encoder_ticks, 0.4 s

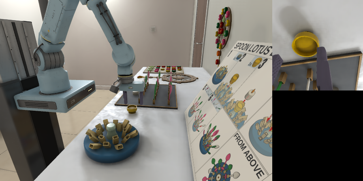R joints 24 38 16 121 -32 28 -85, 485 -87 52, 0 0 -100, -100 0 0, 58. Torso joints 519. Camera 663 -674 315, -21 92 -33, 98 21 -4
2322,2485,2233,3421,1680,2363,1080,58,519

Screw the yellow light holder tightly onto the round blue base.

2326,2489,2233,3431,1683,2350,1082,58,519
